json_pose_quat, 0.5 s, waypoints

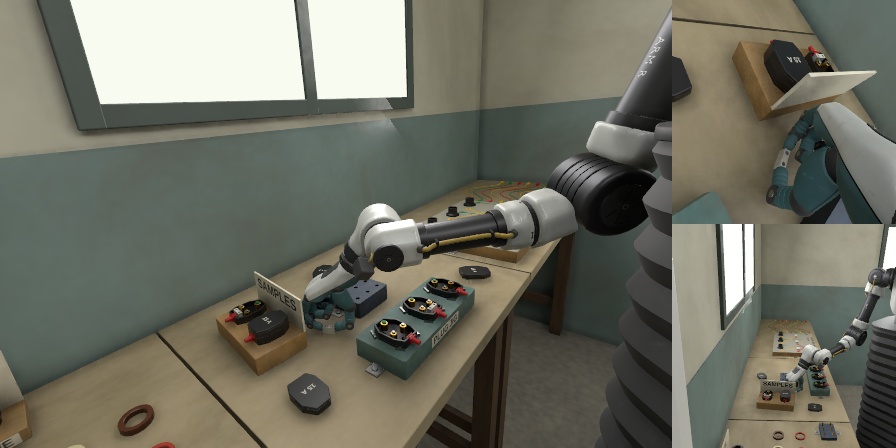R 488 -325 3, 0 0 -100, 98 -21 0, 11, tips 17 28 106, 18 64 108, 6 43 74, -10 40 66, -21 39 59. Base. Camera 451 198 375, 1 -95 -30, -100 2 -9
{"arm": {"position": [0.488, -0.325, 0.003], "rotation": [0.001, -0.778, -0.629, -0.002], "gripper": 0.011, "thumb": [0.017, 0.028, 0.106], "index": [0.018, 0.064, 0.108], "middle": [0.006, 0.043, 0.074], "ring": [-0.010, 0.040, 0.066], "little": [-0.021, 0.039, 0.059]}, "base": [0.000, 0.000, 0.000]}

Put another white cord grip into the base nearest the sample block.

{"arm": {"gripper": 0.000, "thumb": [0.018, 0.030, 0.105], "index": [0.018, 0.060, 0.106], "middle": [0.007, 0.043, 0.072], "ring": [-0.010, 0.040, 0.063], "little": [-0.020, 0.039, 0.056]}}
